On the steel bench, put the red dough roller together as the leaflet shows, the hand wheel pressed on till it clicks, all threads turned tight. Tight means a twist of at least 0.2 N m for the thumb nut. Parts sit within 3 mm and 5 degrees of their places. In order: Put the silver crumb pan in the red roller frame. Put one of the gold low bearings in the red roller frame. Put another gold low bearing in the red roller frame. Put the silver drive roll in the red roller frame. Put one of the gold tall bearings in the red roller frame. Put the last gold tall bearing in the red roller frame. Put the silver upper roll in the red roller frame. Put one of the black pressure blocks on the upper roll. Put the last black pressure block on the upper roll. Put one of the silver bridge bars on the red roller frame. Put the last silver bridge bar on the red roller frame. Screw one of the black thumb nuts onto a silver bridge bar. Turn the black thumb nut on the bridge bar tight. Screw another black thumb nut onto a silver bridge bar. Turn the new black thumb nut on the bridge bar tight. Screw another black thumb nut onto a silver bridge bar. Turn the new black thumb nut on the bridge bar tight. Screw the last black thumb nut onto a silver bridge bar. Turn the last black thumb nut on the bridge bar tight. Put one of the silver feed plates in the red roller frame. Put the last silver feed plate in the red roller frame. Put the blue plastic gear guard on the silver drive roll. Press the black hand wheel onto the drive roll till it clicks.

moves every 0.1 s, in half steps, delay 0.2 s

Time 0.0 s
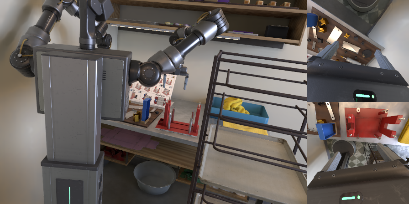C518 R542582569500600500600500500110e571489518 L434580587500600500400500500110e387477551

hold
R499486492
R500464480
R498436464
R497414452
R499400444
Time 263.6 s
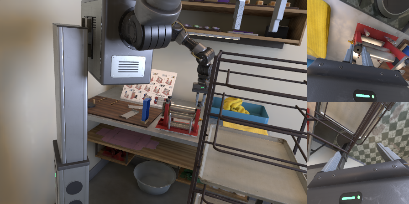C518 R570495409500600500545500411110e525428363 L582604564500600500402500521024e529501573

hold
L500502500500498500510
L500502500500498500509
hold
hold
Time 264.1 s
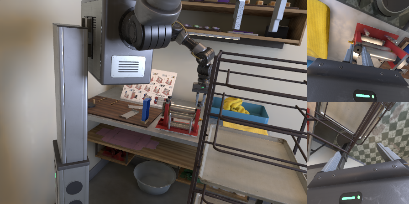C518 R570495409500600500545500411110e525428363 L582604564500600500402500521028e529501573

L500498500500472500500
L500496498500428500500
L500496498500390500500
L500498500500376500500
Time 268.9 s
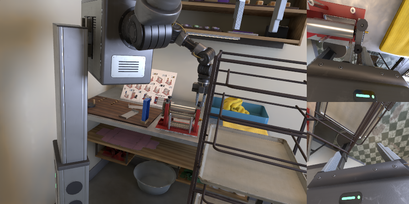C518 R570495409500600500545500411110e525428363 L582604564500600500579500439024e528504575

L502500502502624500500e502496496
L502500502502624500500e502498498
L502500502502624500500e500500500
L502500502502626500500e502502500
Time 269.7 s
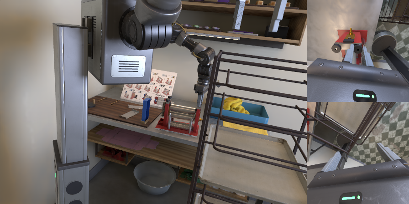C518 R570495409500600500545500411110e525428363 L582604564500600500437500423024e529504574

L502500500502624500500e502502500
L502500500500616500500
L502500500500576500500
L502500500500532500500
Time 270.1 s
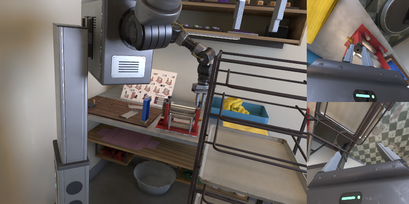C518 R570495409500600500545500411110e525428363 L582604564500600500400500495024e529503574

hold
hold
L500500498500500500510
L500500498500500500509
hold
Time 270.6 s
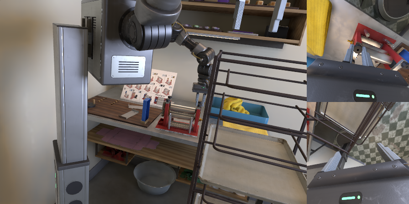C518 R570495409500600500545500411110e525428363 L582604564500600500400500509024e529502574

hold
L500500500500492500500
L500500502500452500500
L500500502500406498500
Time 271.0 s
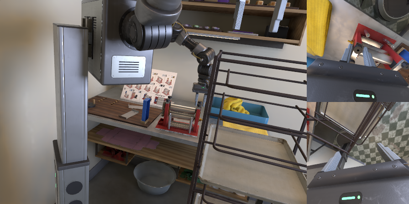C518 R570495409500600500545500411110e525428363 L582604564500600500400500509033e529502574

L500500500500380498500
L498500500500374500500
L498500502500374500500
L500500500500374500500
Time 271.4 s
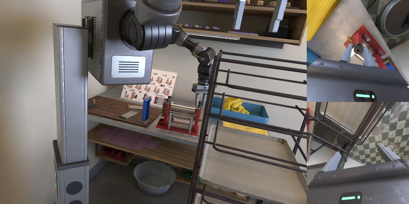C518 R570495409500600500545500411110e525428363 L582604564501600500414501449033e528507576

L500500500500374500500
L500500500500374500500e500516498
L498502500500374500500e502504498
L500500500500374498500e500498502
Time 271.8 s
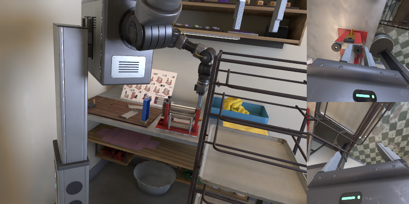C518 R570495409500600500545500411110e525428363 L582604564500600500494500400033e527512576

L500498500500374498500e502496502
L500498500500372500500
L500500500500372500500e498502498
L498502500500374500500e498500500
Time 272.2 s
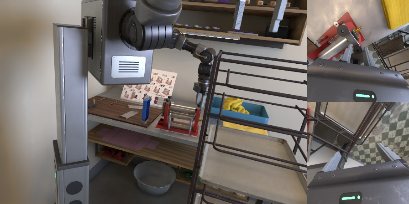C518 R570495409500600500545500411110e525428363 L582604564500600500573500431033e527512576

L500500500500372498500e500496502
L500498500500372498500e498500502
L498500500498374500500e502500500
L498500500498374500500e502496500
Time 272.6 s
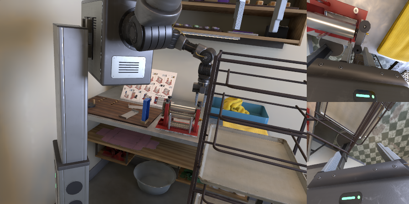C518 R570495409500600500545500411110e525428363 L582604564500600500600500501033e527512576

L500500500500374500500e500498498
L500500500500372500500e498502500
L500500500500374500500e496504500
L500498500500372498500e496500504
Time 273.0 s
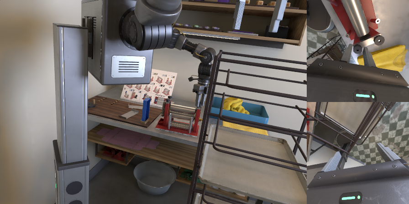C518 R570495409500600500545500411110e525428363 L582604564500600500556500583033e527512576

L500498500500372498500e502498502
L500500500498372500500
L500502500498374500500e496514500
L500500500500382500467
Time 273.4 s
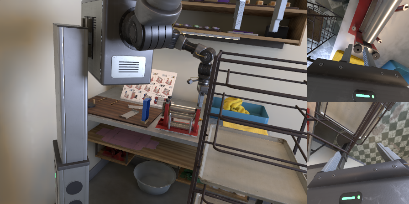C518 R570495409500600500545500411110e525428363 L582604564500600500482500598033e527513576

L498500500500422500500
hold
L500500498
hold
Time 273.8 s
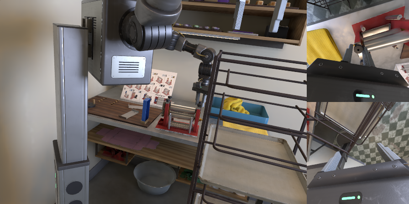C518 R570495409500600500545500411110e525428363 L582604564500600500425500566024e526515577

hold
L500500498500548500500
L500500498500596500500
L500500498500624500500e502474500
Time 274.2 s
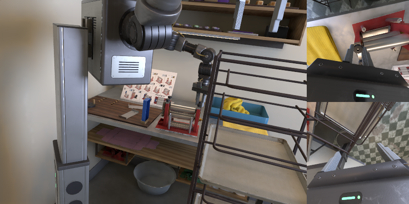C518 R570495409500600500545500411110e525428363 L582604564500600500432500573024e527515577

L500500500500626500500
L500500500500626500500
L498500500500626500500e506468495
L498500500500626500500
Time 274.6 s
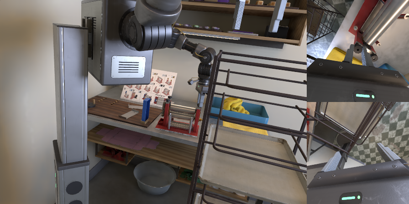C518 R570495409500600500545500411110e525429363 L582604564500600500521500598024e527510576

L498500500502624500500
L498500502502624500500
L500500502502626500500e503488494
L500500502502626500500e500498496
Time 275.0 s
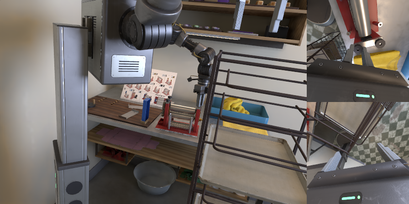C518 R570495409500600500545500411110e525428363 L582604564500600499583500556024e528504575

L500500502502628500500e500502498
L500500502502628500500e502500498
L500500502502626500500e502500498
L502500502502624500500e502500496
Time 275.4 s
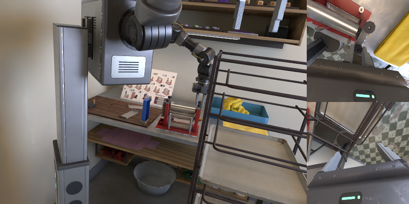C518 R570495409500600500545500411110e525428363 L582604564500600499596500473024e528504574

L502500502502626500500e502498496
L502500502502628500500e502502498
L502500502502628500500e502500498
L502500502502626500500e500500498
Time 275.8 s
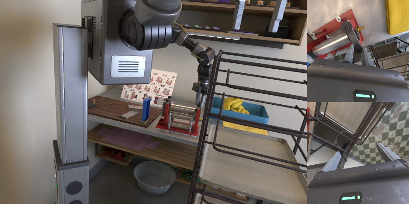C518 R570495409500600500545500411110e525428363 L582604564499600500532500405024e529504574

L502500502502626500500e502498498
L504500502502626498500e498498502
L504500500500626498500e500498502
L504500500500626500500e502500498
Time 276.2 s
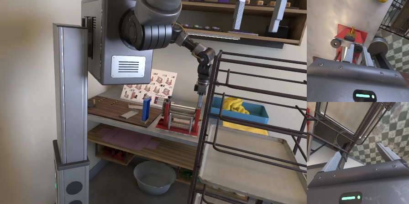C518 R570495409500600500545500411110e525428363 L582604564500600500458500409024e529504574

Re498500500 L502500500500626500500e500500500
L502500500500628500500e498502500
L502500498500618500500
L502500498500580500500
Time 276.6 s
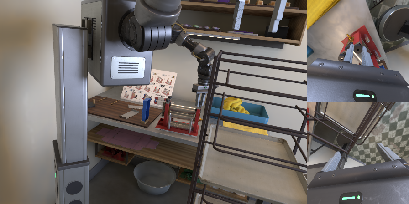C518 R570495409500600500545500411110e524428364 L582604564500600500404500473024e529504574

L502500498500534500500
hold
hold
L500500498500500500510
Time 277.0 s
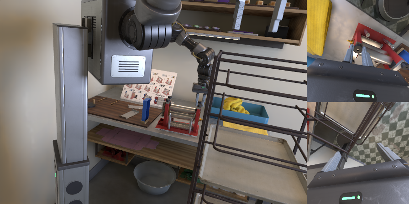C518 R570495409500600500545500411110e525428363 L582604564500600500400500508024e529502573

L500500498500500500509
hold
hold
L500500500500490500500
L500500502500450500500
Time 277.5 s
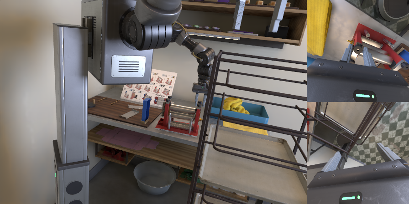C518 R570495409500600500545500411110e525428363 L582604564500600500400500508033e529502573

L500500502500406500500
L500500500500380498500
L500500500500374498500
L500500500500374500500
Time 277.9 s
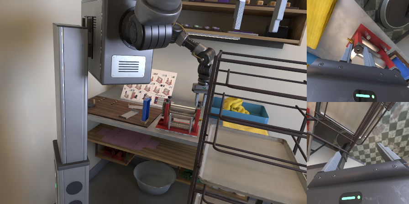C518 R570495409500600500545500411110e525428363 L582604564500600500410500457033e528506575

L498500500500374500500
L498500500500374500500
L500500500500374498500e498518504
L500500500500374500500e496506500
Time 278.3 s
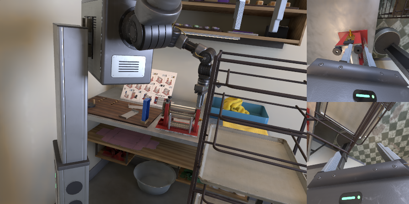C518 R570495409500600500545500411110e525428363 L582604564500600500474500403033e527511576

L500500500500374500500e498498498
L500500500500374500500e498498498
L500498500500372498500e500500502
L498500500500372500500e496502500
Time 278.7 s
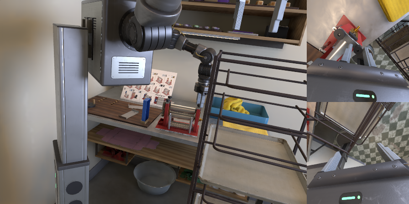C518 R570495409500600500545500411110e524428364 L582604564500600500557500418033e527512576

L500500500500372500500e498498498
L500500500498374500500e500500500
L500500500500374498500e502500502
L500498500500374500500e496500500
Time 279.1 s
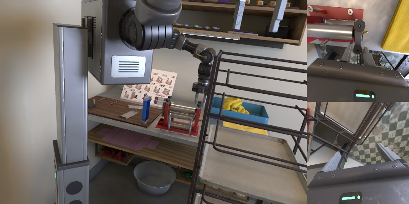C518 R570495409500600500545500411110e524429364 L582604564500600500600500491033e527512576

L498500500500374500500e498500500
L500500500500374500500e498500498
L500500500500374500500e500496498
L500500500498372500500e500500500
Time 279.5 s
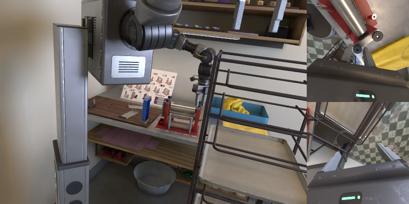C518 R570495409500600500545500411110e525428363 L582604564500600500572500570033e527512576

L500500500500374498500e500500502
L500500500500372500500e496500500
L500500500500372500500
L500500500500374500500e494514501
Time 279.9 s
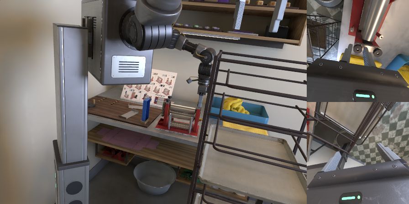C518 R570495409500600500545500411110e525428363 L582604564500600500503500600033e527512576

L498500500500382498467
L498500500500422498500
L500500502500466500500
L500500500
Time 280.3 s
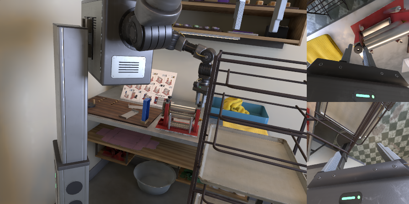C518 R570495409500600500545500411110e525428364 L582604564500600500426500567029e526515577

hold
hold
hold
hold
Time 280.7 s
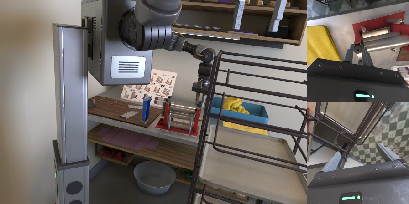C518 R570495409500600500545500411110e525428364 L582604564500600500424500565024e526516577

L500500500500548500500
L500500500500596500500
L500500500500624500500e506472499
L500500500500626500500
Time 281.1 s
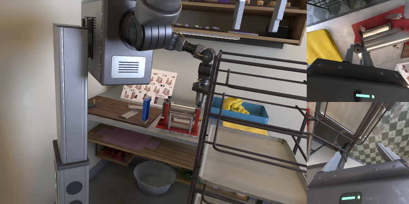C518 R570495409500600500545500411110e525428364 L582604564500600500456500590024e527514577

L500500500500628502500
L500500500500628502500
L500500500502626500500e507468491
L500500500502626500500
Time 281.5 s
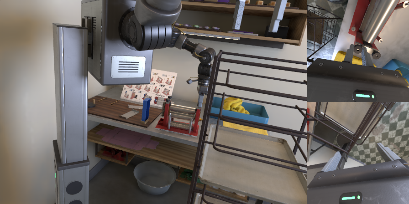C518 R570495409500600500545500411110e525428363 L582604564500600500541500591024e528509576

L500500500502626500500
L500500502502626500500e504490498
L500500502502626500500e500498500
L500500502502628500500e500500500
